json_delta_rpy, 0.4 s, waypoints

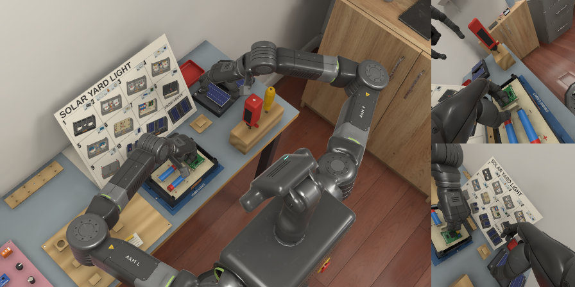R 447 -281 1045, -1 0 -100, 91 42 -1, 66, tips 15 6 124, 24 88 125, 6 88 125, -10 40 66, -21 40 59. L 416 -104 897, 0 0 -100, 0 100 0, 14, tips 15 -32 125, 24 -61 125, 7 -61 125, -10 -40 66, -21 -39 60. Base. Camera -116 462 2347, 30 -41 -86, -73 -68 6

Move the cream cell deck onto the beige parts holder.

{"right": {"thumb": {"thumb_x": -0.1, "thumb_y": 0.1, "thumb_z": 0.0}, "index": {"index_x": 0.0, "index_y": 0.6, "index_z": 0.0}, "middle": {"middle_x": 0.0, "middle_y": -0.2, "middle_z": 0.0}, "ring": {"ring_x": 0.0, "ring_y": 0.0, "ring_z": -0.6}, "little": {"little_x": 0.3, "little_y": 0.0, "little_z": 0.0}}, "left": {"position": {"x": -4.0, "y": 2.1, "z": -20.2}, "rotation": {"roll": 0.0, "pitch": 0.1, "yaw": 0.0}, "grip": 0.14, "thumb": {"thumb_x": -0.1, "thumb_y": -0.2, "thumb_z": 0.0}, "index": {"index_x": 0.0, "index_y": -0.1, "index_z": 0.0}, "middle": {"middle_x": 0.0, "middle_y": -0.2, "middle_z": 0.1}, "ring": {"ring_x": 0.1, "ring_y": 0.0, "ring_z": 0.5}, "little": {"little_x": -0.2, "little_y": 0.1, "little_z": -0.6}}, "base": {"forward": 0.2, "left": -0.1, "turn_left": 0.0}}
